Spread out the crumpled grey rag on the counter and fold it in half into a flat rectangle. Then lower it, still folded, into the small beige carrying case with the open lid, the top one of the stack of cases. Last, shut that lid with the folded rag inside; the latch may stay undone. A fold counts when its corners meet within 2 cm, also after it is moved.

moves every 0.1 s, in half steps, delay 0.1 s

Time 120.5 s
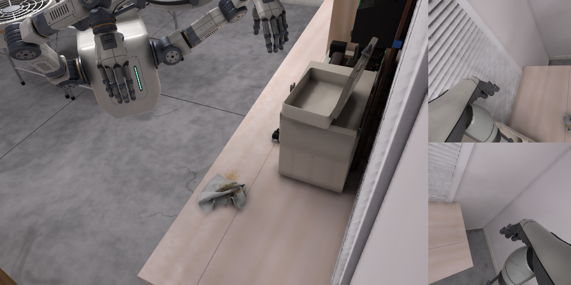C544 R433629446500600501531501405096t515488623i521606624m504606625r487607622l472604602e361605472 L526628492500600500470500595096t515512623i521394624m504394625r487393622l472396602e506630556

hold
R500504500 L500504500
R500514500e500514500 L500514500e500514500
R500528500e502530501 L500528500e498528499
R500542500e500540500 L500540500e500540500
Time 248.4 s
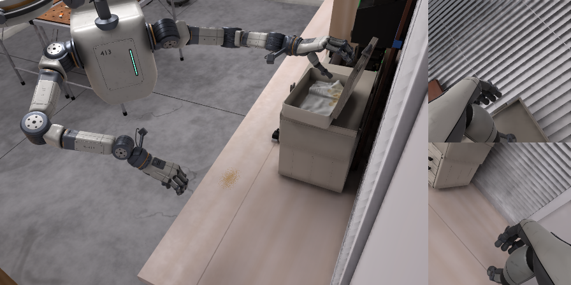C544 R449727440514599497597486482035t515521625i521572625m504572625r487573622l472575609e353664450 L583652487569557455452582531070t515495625i521410625m504410625r488410622l472408608e503665570

L543506473e527454477
L548510469e526452469
L540512473e522460469
L535516482e517450477
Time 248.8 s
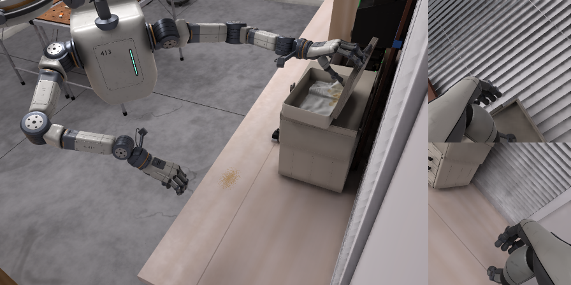C544 R449727440514599497597486482035t515521625i521572625m504572625r487573622l472575609e353664450 L591654481569557455452582532070t515495625i521410625m504410625r488410622l472408608e508657565

L525522487e514444481
L510532492
L496538500
L486530508
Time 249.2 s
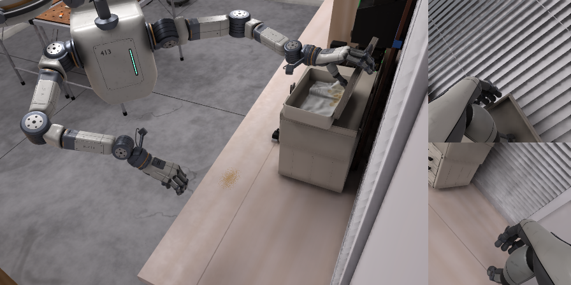C544 R449727440514599497597486482035t515521625i521572625m504572625r487573622l472575609e353664450 L596660478569557455453582532070t515495624i521410625m504410625r488410622l472408608e511647561

L478518512t500501500e489518526
L471504517l499498500e488514530
L465498523l501505502e483516539
L462494526e478518543
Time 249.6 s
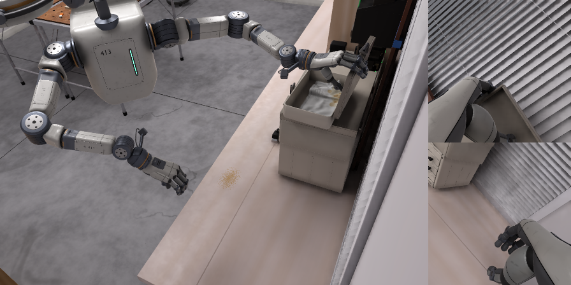C544 R449727440514599497597486482035t515521625i521572625m504572625r487573622l472575609e353664450 L592662480569557455453582531070t515496625i521410625m504410625r488410622l471403606e509650565

L462492526l502510504e477518540
L460494527l502509503e477512540
L457492527497500498500l501506502e473520540
L453490530492500490500
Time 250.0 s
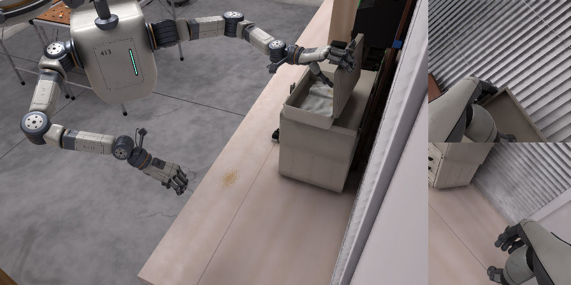C544 R449727440514599497597486482035t515521625i521572625m504572625r487573622l472575609e353664450 L582660487569556455453583531071t515496625i521410625m504410625r488410622l473410609e503654576

L452492531490502486500l500503501
L449500532491502487500l499497499
L450510530494500491500
L456520529t500498500l499496499
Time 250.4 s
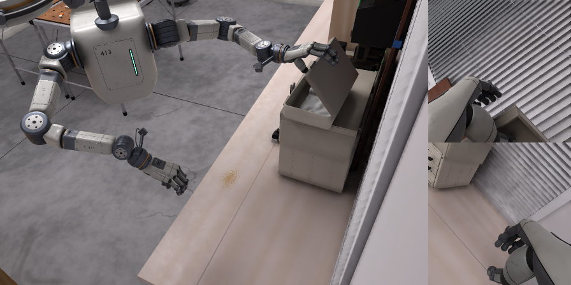C544 R449727440514599497597486482035t515521625i521572625m504572625r487573622l472575609e353664450 L572659494574547452461588526072t515497624i521410625m504410625r488410622l473411609e494664584

L460532527
L465540523
L471544520
L479544515
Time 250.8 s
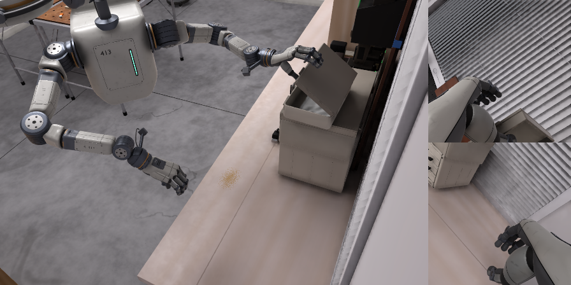C544 R449727440514599497597486482035t515521625i521572625m504572625r487573622l472575609e353664450 L564665499574546452462589525070t515496624i521410625m504410625r488410622l472408608e486670588

L482544510e471524505
L486542508e480514506
L487538509t500499500e484508507
L486534510e485502509
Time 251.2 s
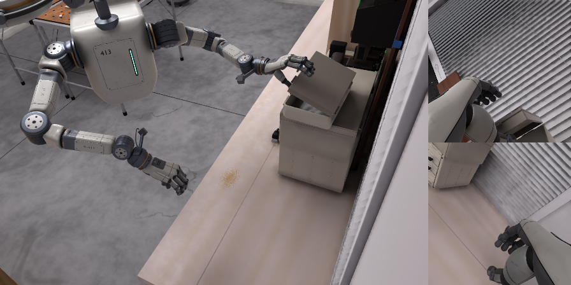C544 R449727440514599497597486482035t515521625i521572625m504572625r487573622l472575609e353664450 L559676502574546451462589525070t515496624i521410625m504410625r488410622l472408608e479676590

L484524511e485496512
L480512513e486490515
L480502513e487486518
L480500513e487484518
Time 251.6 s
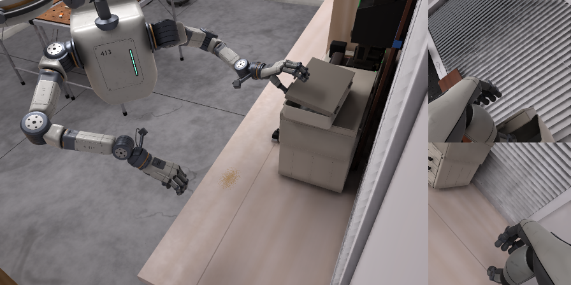C544 R449727440514599497597486482035t515521625i521572625m504572625r487573622l472575609e353664450 L556680505574546451462589525070t515496624i521410625m504410625r488410622l472408608e476675593

L479500515e485484517
L479500515e485484517
L480500513e486486515
L484500511e490486512
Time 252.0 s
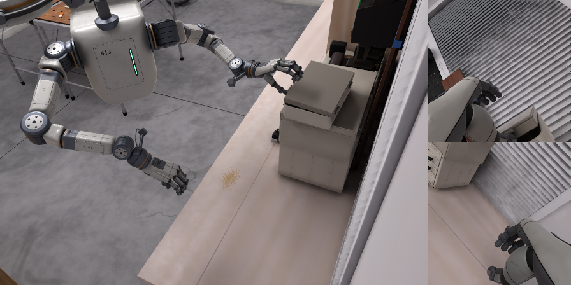C544 R449727440514599497597486482035t515521625i521572625m504572625r487573622l472575609e353664450 L551680508574546452462589526070t515496624i521410625m504410625r488410622l472408608e472671596

L489500507e495488508
hold
Lt500501500
L500500500
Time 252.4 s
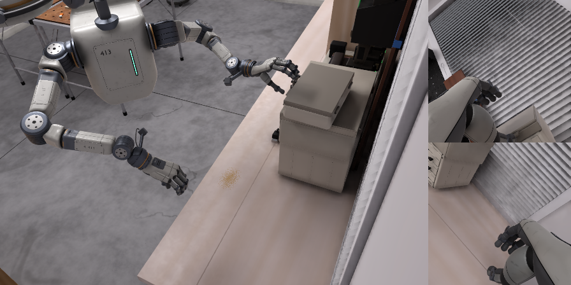C544 R449727440514599497597486482035t515521625i521572625m504572625r487573622l472575609e353664450 L549680509574546452462589526070t515496624i521410625m504410625r488410622l472408608e472670597

hold
L497494498501500503500
L492482495505500510500e526448511
L485470490510500518500e541410514
L477462483516500524500e543396506
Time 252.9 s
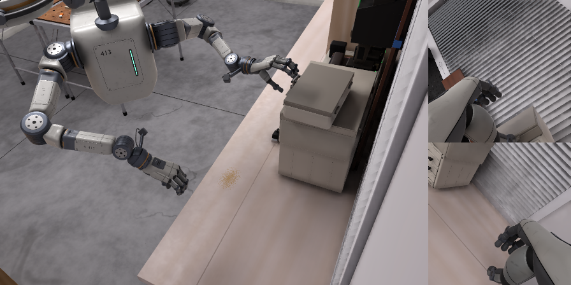C544 R449727440514599497597486482035t515521625i521572625m504572625r487573622l472575609e353664450 L548677509572551453457586528070t515496624i521410625m504410625r488410622l472408608e474665599

L472456480518500528500e536398499
L471456479520500529500
L472456480519500531500
L473456479519500531500
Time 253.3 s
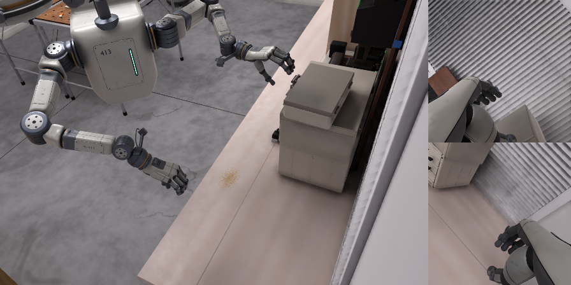C544 R449727440514599497597486482035t515521625i521572625m504572625r487573622l472575609e353664450 L540667504557573463439568540070t515496624i521410625m504410625r487410622l472408608e483637598

L473458479518500528500
L477464481514500523500e514458481
L484474488508500517500e510484488
L492486495e504492493
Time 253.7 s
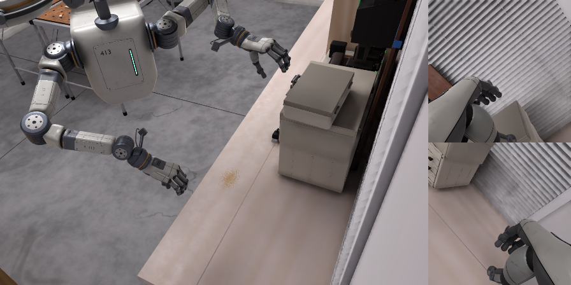C544 R449727440514599497597486482035t515521625i521572625m504572625r487573622l472575609e353664450 L535661501544585471429553547070t515496624i521410625m504410625r487410622l472408608e486627594

hold
hold
hold
hold
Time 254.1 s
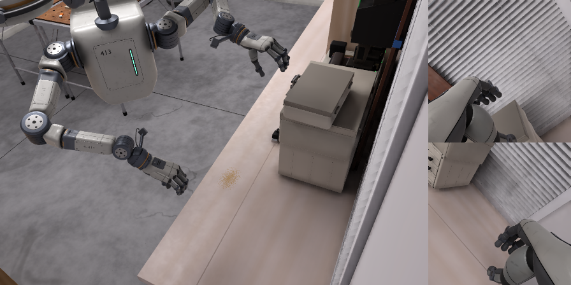C544 R449727440514599497597486482035t515521625i521572625m504572625r487573622l472575609e353664450 L534660501542586472428551548070t515496624i521410625m504410625r487410622l472408608e486626594

hold
hold
hold
hold
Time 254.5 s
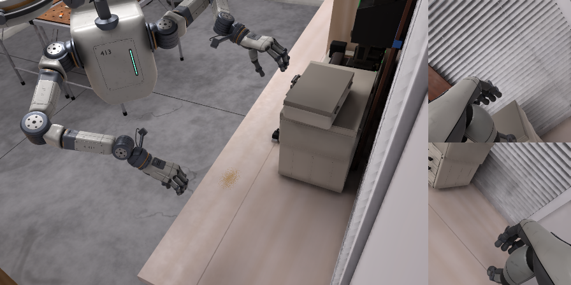C544 R449727440514599497597486482035t515521625i521572625m504572625r487573622l472575609e353664450 L534660501542586472428551548070t515496624i521410625m504410625r487410622l472408608e486626594

done
